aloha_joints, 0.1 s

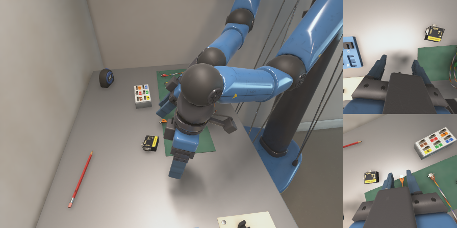R joints -46 48 47 -38 -81 72, 633 170 61, 59 -26 -77, -41 -91 0, 36. L joints 20 39 73 9 -104 -43, 654 388 70, 19 -9 -98, -43 -90 0, 72. Torso joints 646. Camera 751 702 491, -20 -74 -64, -96 29 -3
[0.346, 0.684, 1.278, 0.150, -1.812, -0.743, 0.77, -0.811, 0.834, 0.819, -0.662, -1.420, 1.259, 0.39, 0.646]

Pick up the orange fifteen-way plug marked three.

[0.346, 0.684, 1.277, 0.150, -1.811, -0.743, 0.77, -0.813, 0.837, 0.776, -0.666, -1.388, 1.285, 0.39, 0.646]
